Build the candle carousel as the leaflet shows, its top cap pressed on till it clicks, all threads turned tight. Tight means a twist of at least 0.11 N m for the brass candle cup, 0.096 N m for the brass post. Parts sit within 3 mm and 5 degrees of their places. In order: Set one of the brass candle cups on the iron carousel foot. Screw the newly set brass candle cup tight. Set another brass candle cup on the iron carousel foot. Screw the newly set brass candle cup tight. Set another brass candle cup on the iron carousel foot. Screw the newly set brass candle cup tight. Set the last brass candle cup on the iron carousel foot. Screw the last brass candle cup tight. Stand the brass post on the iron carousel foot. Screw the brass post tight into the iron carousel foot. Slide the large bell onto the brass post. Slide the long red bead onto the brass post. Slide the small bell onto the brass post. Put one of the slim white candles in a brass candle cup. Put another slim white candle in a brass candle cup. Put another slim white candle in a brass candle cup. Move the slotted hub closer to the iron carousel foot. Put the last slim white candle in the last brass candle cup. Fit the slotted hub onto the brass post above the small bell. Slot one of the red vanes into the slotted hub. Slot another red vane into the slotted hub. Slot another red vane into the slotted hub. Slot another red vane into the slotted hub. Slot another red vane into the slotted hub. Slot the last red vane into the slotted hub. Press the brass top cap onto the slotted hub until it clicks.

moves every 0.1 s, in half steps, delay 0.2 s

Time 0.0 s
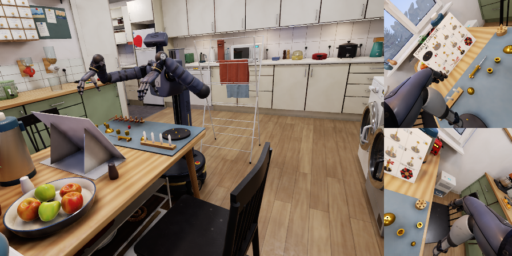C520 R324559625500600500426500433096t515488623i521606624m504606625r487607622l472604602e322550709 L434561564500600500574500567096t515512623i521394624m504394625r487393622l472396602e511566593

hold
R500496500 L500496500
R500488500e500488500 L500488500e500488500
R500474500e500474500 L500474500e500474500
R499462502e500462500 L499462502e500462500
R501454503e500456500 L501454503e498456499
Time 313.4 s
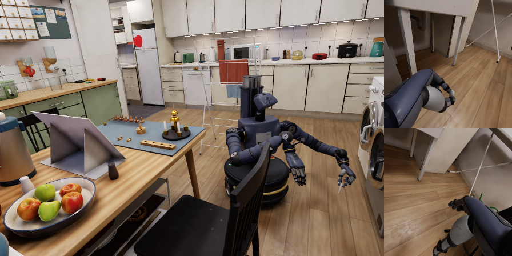C520 R631676515500600500519500402096t515488623i521606624m504606625r487607622l472604602e558667557 L721719549439571463449500586001t516465624i516443626m507456567r490458559l478460554e743710665

R499456502e500458500 L500456500e500458500
R500458500e500458500 L500458500e500458500
R500458500e500458500 L500458500e500458500
R500458500e500458500 L499458502e500458500
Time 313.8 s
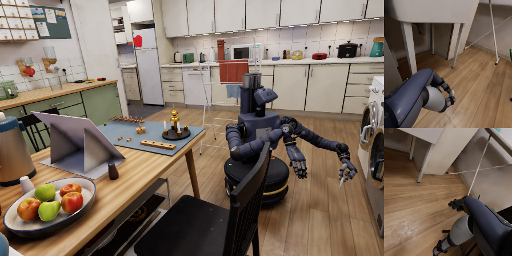C520 R631665515500600500519500402096t515488623i521606624m504606625r487607622l472604602e558657557 L721709549439571463449500586001t516465624i516443626m507456567r490458559l478460554e744700665

R500460500e500460500 L499460502e500460500
R500462500e500462500 L500462500e498462499
R500460500e500460500 L500460500e498460499
R500456500e500456500 L500456500e501456498
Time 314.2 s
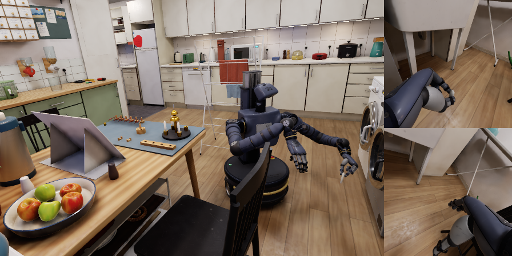C520 R631656515500600500519500402096t515488623i521606624m504606625r487607622l472604602e558648557 L721700549439571464449500586001t516465624i516443626m507456567r490458559l478460554e744691665

R499456502e500458500 L500456500e501458498
R500460500e500460500 L500458500t499494498m500500501r500501501l501500501e500460500
R500460500e500460500 L500460500e500460500
R500460500e500460500 L500460500e500460500
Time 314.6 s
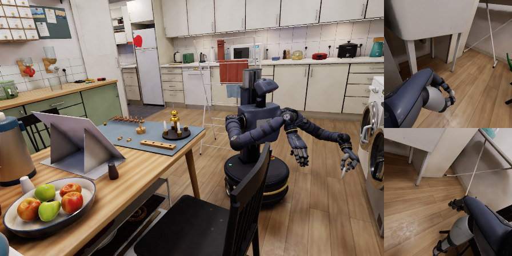C520 R631647515500600500519500402096t515488623i521606624m504606625r487607622l472604602e558639557 L721691549439571464449500586001t516465624i516443626m507456567r490458559l478460554e744683665

R500460500e500460500 L500460500e500460500
R500460500e500460500 L500460500e500460500
R500460500e500460500 L500460500e500460500
R499460502e500460500 L500460500e500460500
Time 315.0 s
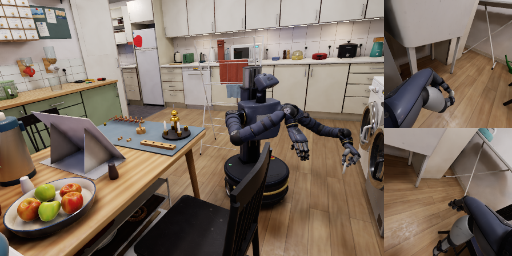C520 R631639515500600500519500402096t515488623i521606624m504606625r487607622l472604602e558631557 L721683549439571464449500586001t515465624i516443626m507456568r490459560l479460555e744674665

R500462500e500462500 L500462500e498460499
R500460500e500460500 L500460500e500458500
R500458500e500458500 L500458500e500458500
R500458500e500458500 L500458500e500458500
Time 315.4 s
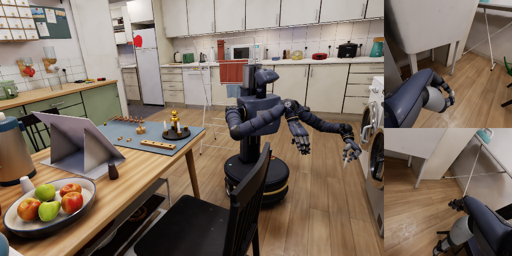C520 R631630515500600500519500402096t515488623i521606624m504606625r487607622l472604602e558623557 L721674549439571463449500586001t515465624i516443626m507456568r490459560l479460555e744665665

R500456500e500458500 L500456500e500458500
R500458500e500458500 L500458500e500458500
R499458502e500458500 L499456502e500458500
R499460502e498460499 L499460502e500460500
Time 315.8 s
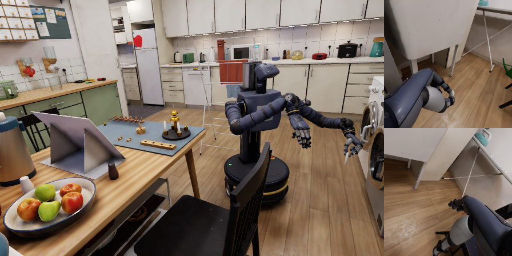C520 R631622515500600500519500402096t515488623i521606624m504606625r487607622l472604602e558614557 L721665549439571464449500586001t515465624i516443626m507456568r490459560l479460555e744656665

R498462499e500462500 L500462500e500462500
R500460500e500460500 L500460500e501462498
R500462500e500462500 L500460500e501462498
R500464500e500464500 L500464500e498464499
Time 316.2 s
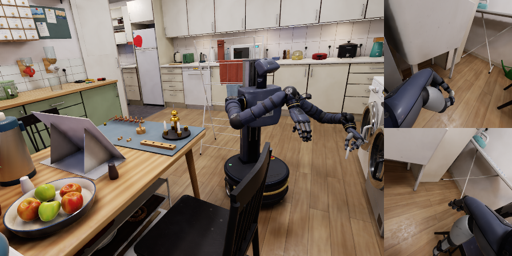C520 R631613515500600500519500402096t515488623i521606624m504606625r487607622l472604602e558605557 L721657549439571464449500586001t515465624i516443626m507456568r490459560l479460555e744648665

R500464500e500464500 L500464500e498462499
R500458500e500460500 L498460499e500460500
R500460500e500460500 L500460500e500460500
R500458500e500460500 L500458500e500458500
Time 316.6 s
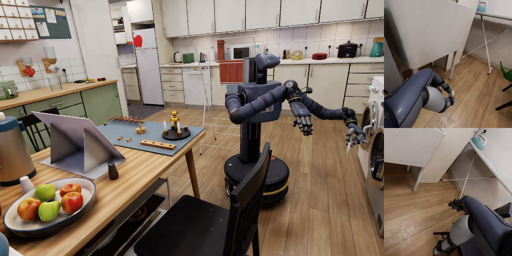C520 R631605515500600500519500402096t515488623i521606624m504606625r487607622l472604602e558597557 L721649549439571464449500586001t515465624i516443626m507456568r490459560l479460555e744640665

R500460500e500458500 L500458500e500458500
R500458500e500458500 L500458500e500458500
R499458502e500458500 L500458500e500458500
R499460502e498460499 L500462500e499458502
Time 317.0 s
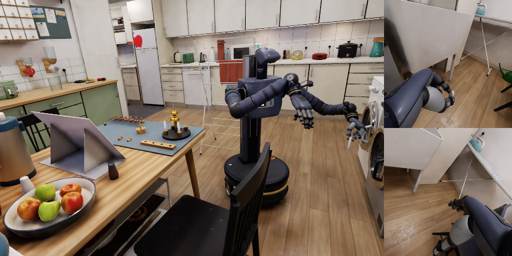C520 R631596515500600500519500402096t515488623i521606624m504606625r487607622l472604602e558588557 L721640549439571463449500586001t515465624i516443626m507456568r490459560l479460555e744631665

R500466500e497462501 L499466502t501494498e496460503
R498474499e497468501 L499474502e496468503
R498480499e497478501 L500480500e498478499
R500488500e500488500 L500488500e500486500
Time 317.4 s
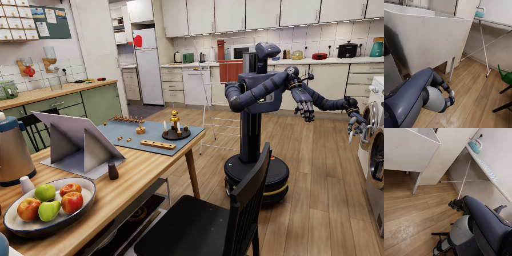C520 R631588515500600500519500402096t515488623i521606624m504606625r487607622l472604602e558580557 L721632549439571464449500586001t515465624i516443626m507456568r490459560l479460555e743622665

R500492500
hold
R500498500 L498498499
hold
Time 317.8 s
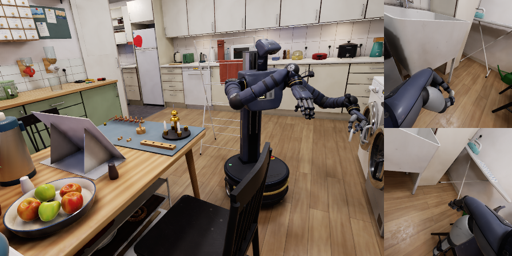C520 R631585515500600500519500402096t515488623i521606624m504606625r487607622l472604602e558576557 L721629549439571464449500586001t515465624i516443626m507456568r490459560l479460555e743619665

hold
hold
R500496500 L500496500
R500492500e500492500 L500490500e500492500
R500484500e500484500 L500484500e500484500
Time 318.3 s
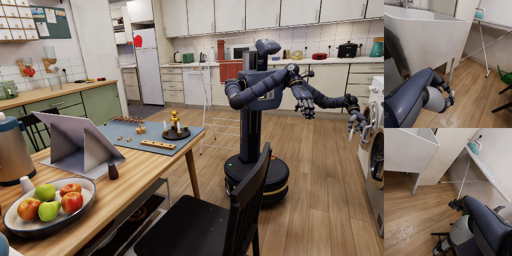C520 R631585515500600500519500402096t515488623i521606624m504606625r487607622l472604602e558576557 L721629549439571464449500586001t515465624i516443626m507456568r490459560l479460555e743619665

R499478502e500478500 L499478502e500476500
R499472502e500472500 L499472502e500472500
R500466500e500466500 L500464500e500464500
R500458500e500458500 L500458500e500460500
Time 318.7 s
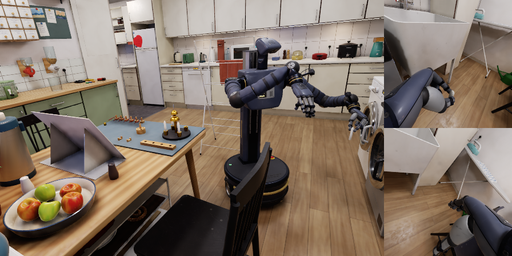C520 R631582515500600500519500402096t515488623i521606624m504606625r487607622l472604602e558573557 L721626549439571464449500586001t515465624i516443626m507456568r490459560l479460555e743616665

R500454500e500456500 L500454500e501456498
R500448500e503452499 L500448500e504454497
R500450500e503454499 L500452500e503456499
R499454502e500456500 L500454500e501458498
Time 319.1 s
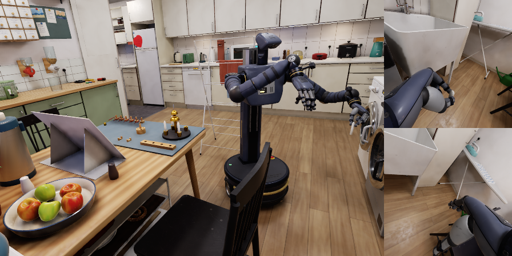C520 R631574515500600500519500402096t515488623i521606624m504606625r487607622l472604602e558565557 L721617549439571463449500586001t515465624i516443626m507456568r490459560l479460555e743608665

R499458502e500460500 L500458500e500460500
R498460499e500460500 L500458500e500460500
R500460500e500460500 L500460500e500460500
R500460500e500460500 L500460500e500460500
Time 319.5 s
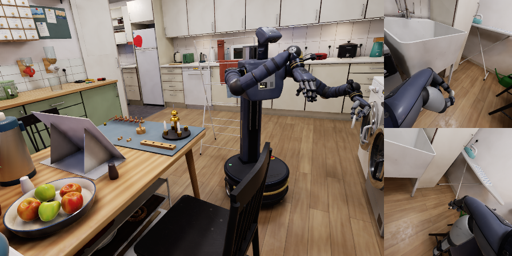C520 R631563515500600500519500402096t515488623i521606624m504606625r487607622l472604602e558555557 L721607549439571463449500586001t515465624i516443626m507456568r490459560l479460555e744599665

R500458500e500460500 L500460500e500460500
R500460500e500460500 L500460500e500460500
R500462500e500460500 L500460500e499460502
R500458500e500458500 L499458502e500458500
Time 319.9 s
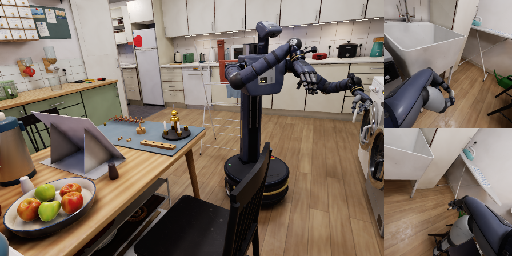C520 R631555515500600500519500402096t515488623i521606624m504606625r487607622l472604602e558547557 L721599549439571464449500586001t515465624i516443626m507456568r490459560l479460555e744590665

R500458500e500458500 L499458502e500458500
R499458502e500460500 L500460500e500458500
R499458502e500458500 L500456500e500458500
R500456500e500458500 L500456500e500458500
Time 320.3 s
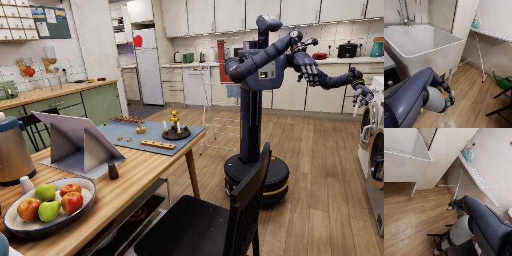C520 R631546515500600500519500402096t515488623i521606624m504606625r487607622l472604602e558538557 L721590549439571464449500586001t515465624i516443626m507456568r490459560l479460555e744581665

R498458499e500458500 L500458500e500458500
R500460500e500458500 L500460500e500458500
R500460500e500458500 L500460500e500458500
R500458500e500460500 L500460500e500460500
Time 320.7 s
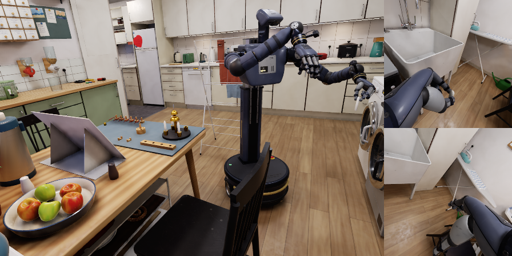C520 R631537515500600500519500402096t515488623i521606624m504606625r487607622l472604602e558529557 L721581549439571463449500586001t515465624i516443626m507456568r490459560l479460555e744572665

R500460500e500460500 L500460500e500460500
R500460500e500460500 L499458502e500460500
R499460502e500460500 L499458502e500460500
R499460502e500460500 L500460500e500460500
